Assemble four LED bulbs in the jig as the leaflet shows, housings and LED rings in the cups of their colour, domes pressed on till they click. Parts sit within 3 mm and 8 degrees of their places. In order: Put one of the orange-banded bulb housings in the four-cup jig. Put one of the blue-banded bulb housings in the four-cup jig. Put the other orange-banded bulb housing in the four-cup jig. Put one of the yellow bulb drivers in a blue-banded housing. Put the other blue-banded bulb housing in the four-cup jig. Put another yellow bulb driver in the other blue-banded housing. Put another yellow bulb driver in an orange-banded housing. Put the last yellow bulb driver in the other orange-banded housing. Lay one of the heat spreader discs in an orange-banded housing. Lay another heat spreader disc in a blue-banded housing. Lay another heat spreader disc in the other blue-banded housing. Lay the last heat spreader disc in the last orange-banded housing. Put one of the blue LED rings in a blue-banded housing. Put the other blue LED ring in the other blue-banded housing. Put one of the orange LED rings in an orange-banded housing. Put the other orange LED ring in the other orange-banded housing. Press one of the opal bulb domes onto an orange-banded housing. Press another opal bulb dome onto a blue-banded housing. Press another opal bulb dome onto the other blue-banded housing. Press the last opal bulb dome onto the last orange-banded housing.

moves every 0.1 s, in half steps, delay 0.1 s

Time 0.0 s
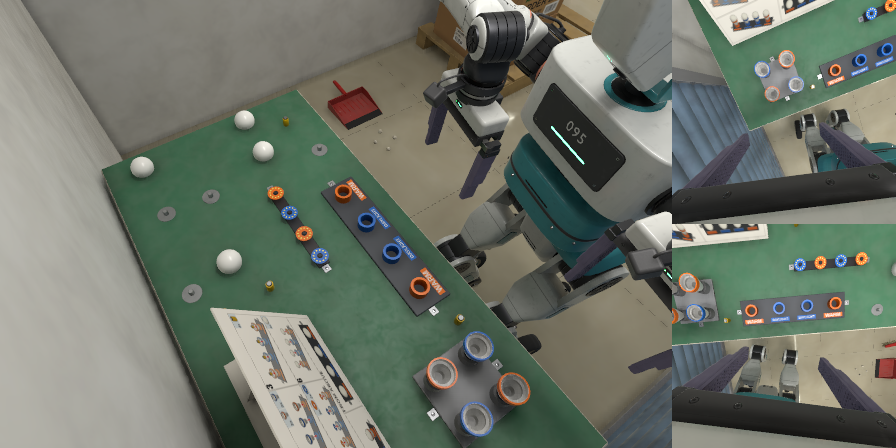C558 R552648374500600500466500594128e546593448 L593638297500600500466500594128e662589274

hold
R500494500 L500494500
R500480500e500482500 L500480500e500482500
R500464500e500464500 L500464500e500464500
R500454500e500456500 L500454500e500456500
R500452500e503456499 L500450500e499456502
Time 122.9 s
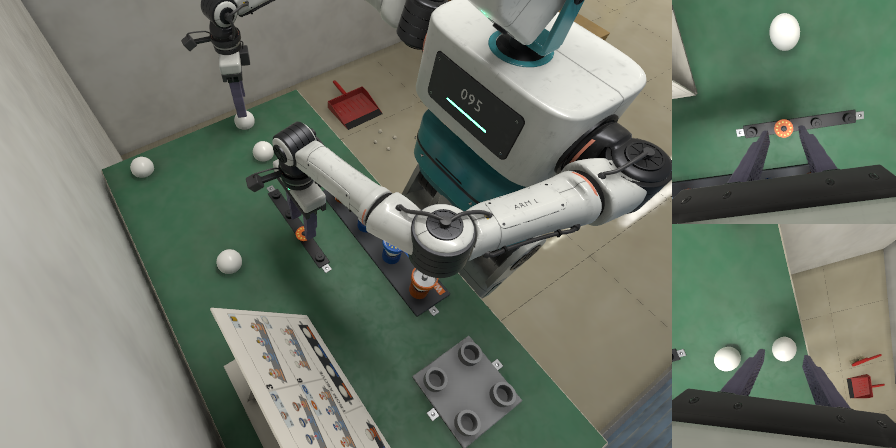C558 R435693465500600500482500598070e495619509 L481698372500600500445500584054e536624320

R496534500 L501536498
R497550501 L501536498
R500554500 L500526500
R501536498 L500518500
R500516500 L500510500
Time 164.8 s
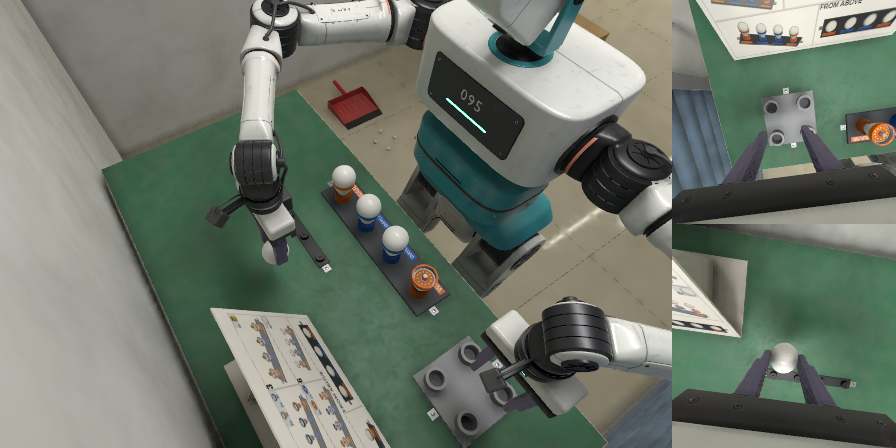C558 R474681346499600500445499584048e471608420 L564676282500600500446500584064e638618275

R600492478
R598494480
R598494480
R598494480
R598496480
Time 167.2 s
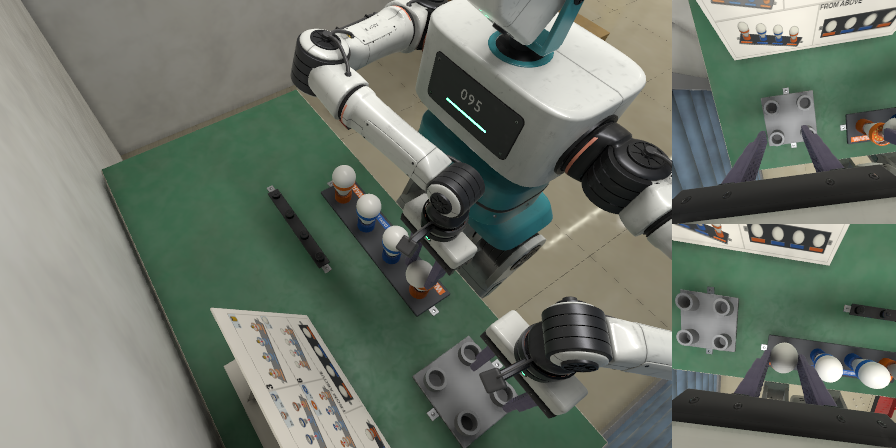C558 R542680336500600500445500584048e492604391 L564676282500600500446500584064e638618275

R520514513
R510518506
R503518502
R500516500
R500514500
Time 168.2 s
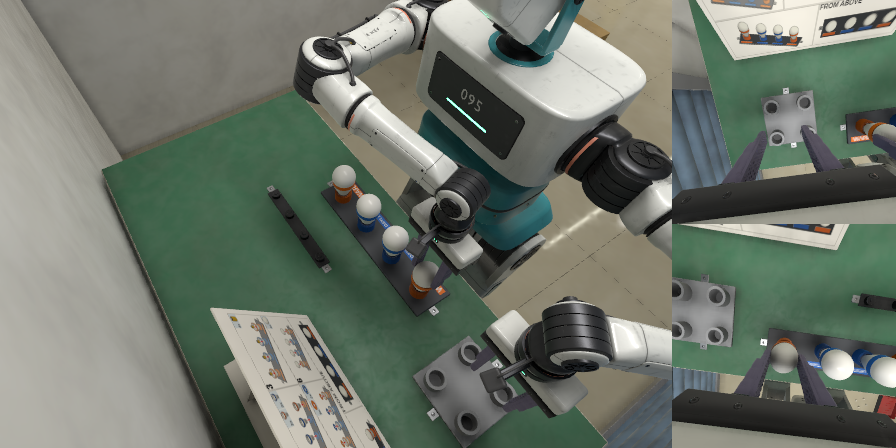C558 R545686337500600500445500584048e493607390 L564676282500600500446500584064e638618275

R499522502
R499526502
R499528502
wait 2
R499516502
R499508502500500500516
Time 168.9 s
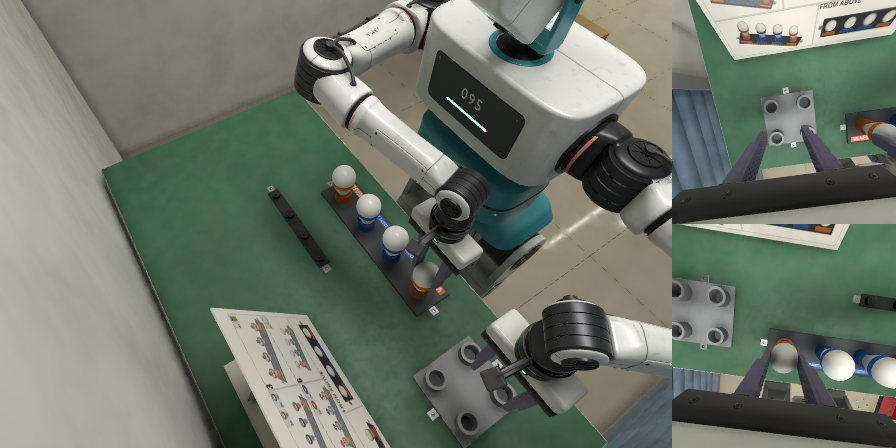C558 R545687337500600500445500584048e493607390 L564676282500600500446500584064e638618275

R499504502
R500500500
hold
R500500500
hold
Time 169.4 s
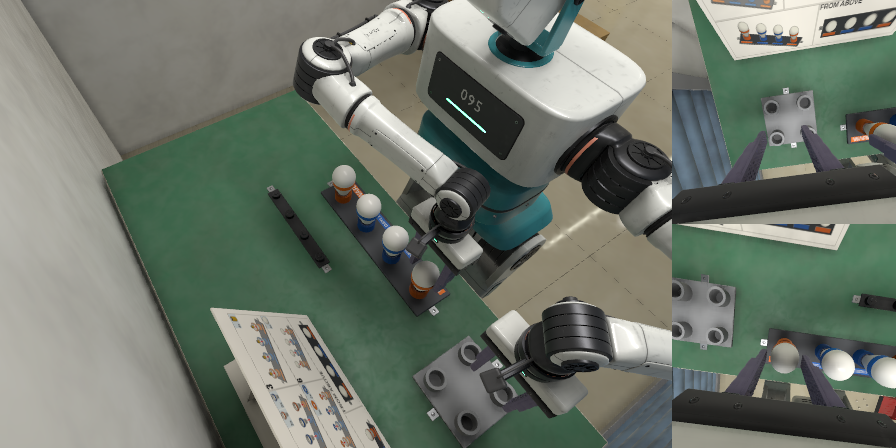C558 R545687337500600500445500584064e493607390 L564676282500600500446500584064e638618275

R500498500
R500496500
R500490500
R500472500
R498454503
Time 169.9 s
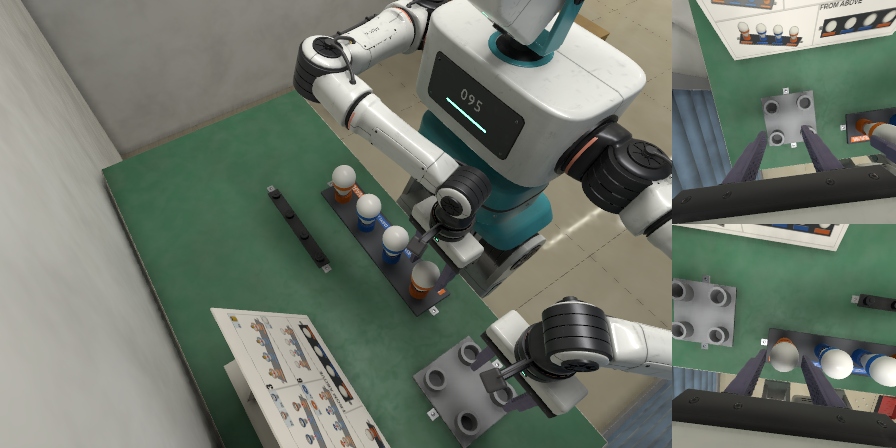C558 R545683337500600499445500584064e493605390 L564676282500600500446500584064e638618275

R486446515
R474444529
R459454549
R445464567
R437474576
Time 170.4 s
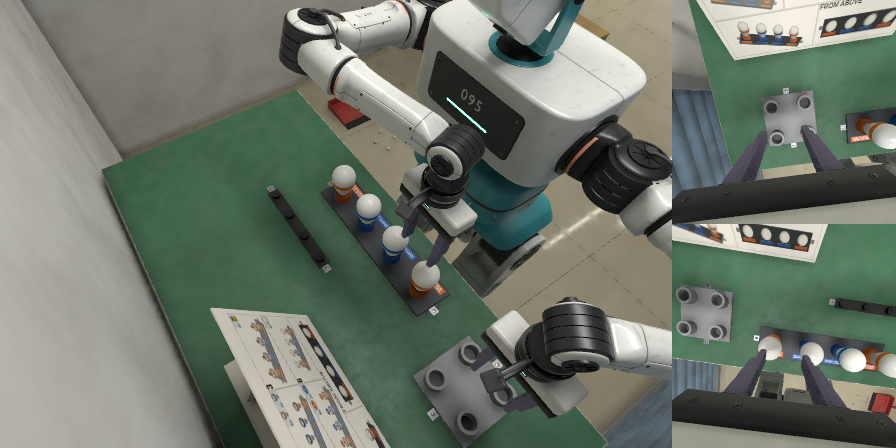C558 R536670348500600499445501584064e483598402 L564676282500600500446500584064e638618275

R436482578
R436488578e454492589
R436490578
R435494579
R435496579
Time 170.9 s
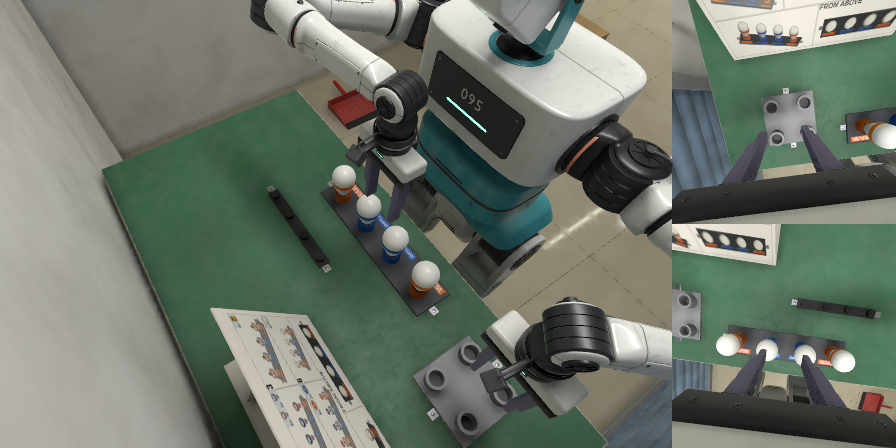C558 R518666369500600498445501584064e470598428 L564676282500600500446500584064e638618275

R435498579
R435498579
R435498579e497514612
R436500578e506514609
R436500578e514518607
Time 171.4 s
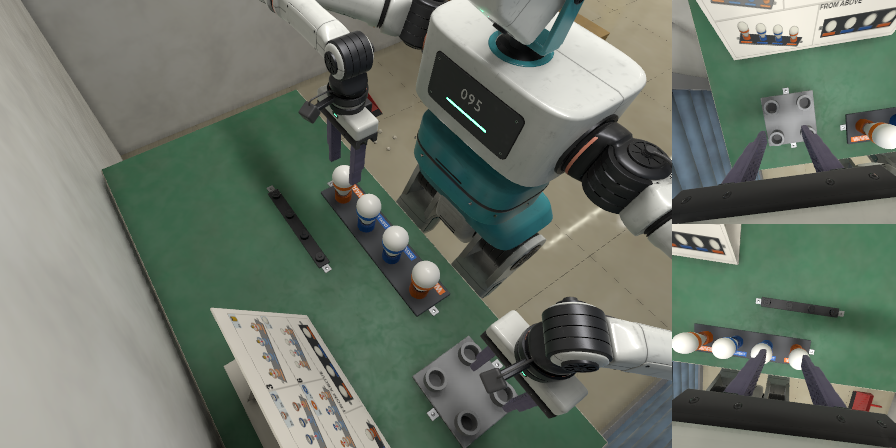C558 R500665391500600499445501584064e468603460 L564676282500600500446500584064e638618275

R435500579
R435500579
R436502578
R434502576
R434502576
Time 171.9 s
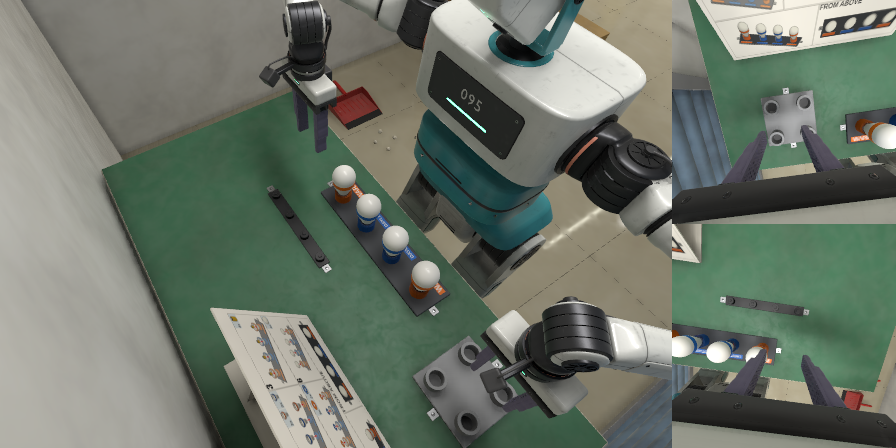C558 R482666413500600499445501584064e477610487 L564676282500600500446500584064e638618275

R442504567
R454504556
R465506539
R477508525
R489506514
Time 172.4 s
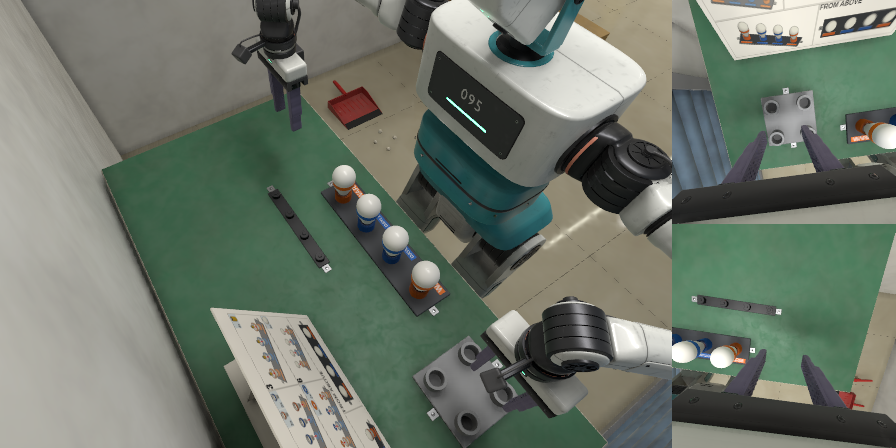C558 R470667426500600499445501584064e485614499 L564676282500600500446500584064e638618275

hold
hold
hold
hold
hold
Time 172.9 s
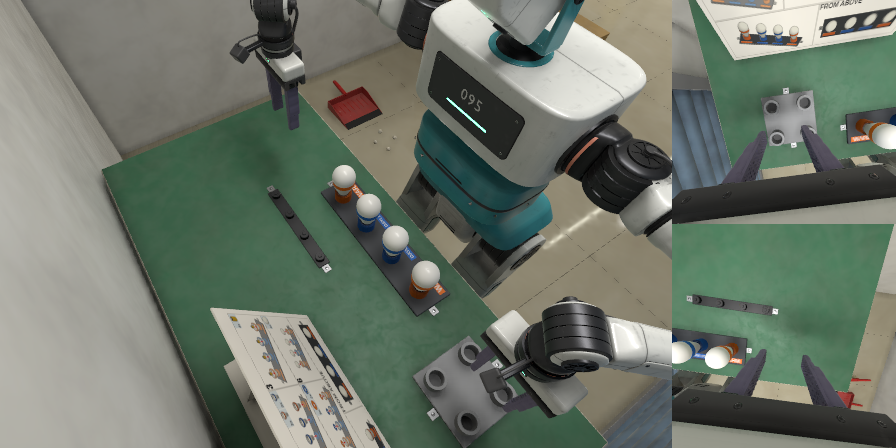C558 R470667427500600500445500584064e485615499 L564676282500600500446500584064e638618275

hold
hold
hold
hold
hold
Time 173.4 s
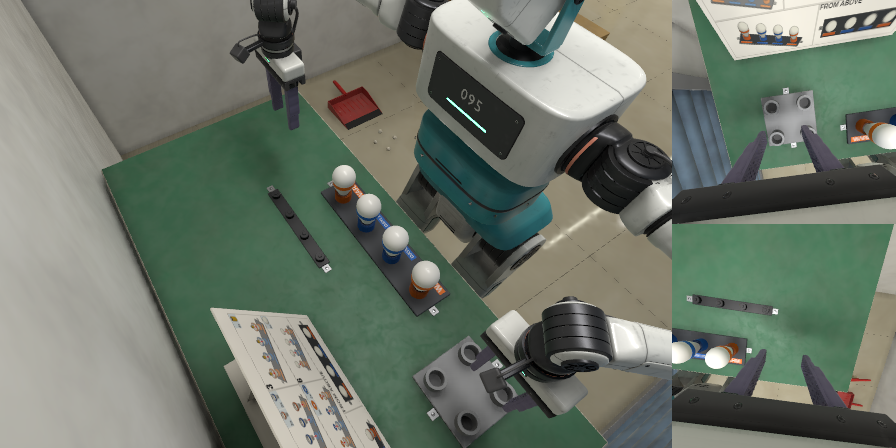C558 R470667427500600500445500584064e485615499 L564676282500600500446500584064e638618275

done
